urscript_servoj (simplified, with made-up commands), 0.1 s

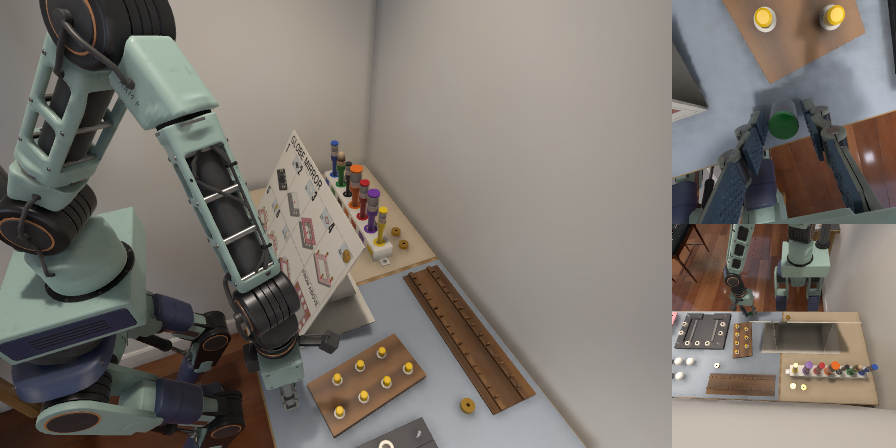R joints 21 35 -28 122 32 30 -69, 317 -285 40, 0 -1 -100, -7 -100 1, 41. Torso joints 340. Base. Camera 309 -559 714, 26 67 -70, 93 -36 0
servoj([0.3599, 0.6184, -0.4893, 2.1284, 0.5636, 0.5212, -1.2050])
rq_move(178)
set_torso([0.340])
set_base([0.000, 0.000, 0.0000])

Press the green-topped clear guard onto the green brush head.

servoj([0.3594, 0.6182, -0.4887, 2.1286, 0.5642, 0.5203, -1.2044])
